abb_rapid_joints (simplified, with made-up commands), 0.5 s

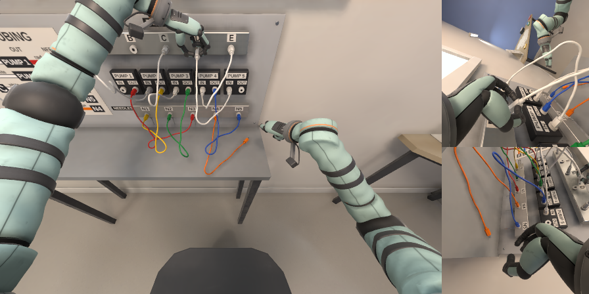R joints 33 37 -15 125 57 -91 13, 525 -183 983, 52 -21 -83, 61 77 19, 11, tips 15 23 90, 14 56 92, 5 37 62. L joints 93 38 -34 60 126 -97 -23, 620 65 1207, 31 -17 -94, 0 98 -18, 4, tips 13 -27 90, 16 -49 92, 6 -38 53. Torso joints 247. Base. Head 0 43. Camera 140 0 1368, 64 0 -77, 0 -100 0
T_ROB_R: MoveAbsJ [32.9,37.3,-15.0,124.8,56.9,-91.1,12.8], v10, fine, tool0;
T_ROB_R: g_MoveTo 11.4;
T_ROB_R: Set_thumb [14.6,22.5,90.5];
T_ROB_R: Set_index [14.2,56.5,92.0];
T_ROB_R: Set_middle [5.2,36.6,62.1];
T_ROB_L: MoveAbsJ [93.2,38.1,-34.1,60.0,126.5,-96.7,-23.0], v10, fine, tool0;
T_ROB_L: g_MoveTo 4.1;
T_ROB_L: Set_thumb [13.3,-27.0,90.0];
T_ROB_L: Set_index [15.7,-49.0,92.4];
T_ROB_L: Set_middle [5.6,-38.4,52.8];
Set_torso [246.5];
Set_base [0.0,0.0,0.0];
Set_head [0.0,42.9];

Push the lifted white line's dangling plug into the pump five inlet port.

T_ROB_R: g_MoveTo 11.7;
T_ROB_R: Set_thumb [14.6,22.9,90.4];
T_ROB_R: Set_index [14.2,56.5,91.9];
T_ROB_R: Set_middle [5.2,36.6,62.2];
T_ROB_L: MoveAbsJ [93.0,37.6,-34.0,58.8,126.1,-96.5,-24.3], v10, fine, tool0;
T_ROB_L: g_MoveTo 0.0;
T_ROB_L: Set_thumb [13.6,-32.3,87.8];
T_ROB_L: Set_index [17.0,-42.1,88.4];
T_ROB_L: Set_middle [5.6,-37.9,52.3];
Set_base [0.1,0.0,0.0];
